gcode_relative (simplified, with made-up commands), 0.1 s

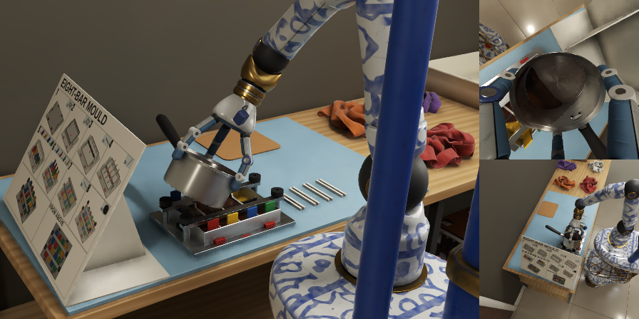R 399 147 149, 1 57 -82, 90 35 26, 127, tips 0 -72 147, 65 33 149, -62 31 148. Base. Camera -595 789 701, 74 -53 -41, -57 -82 4

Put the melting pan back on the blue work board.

G91 G1 X4.1 Y-3.7 Z7.9 A-0.5 B0.1 C-1.0 S111.6
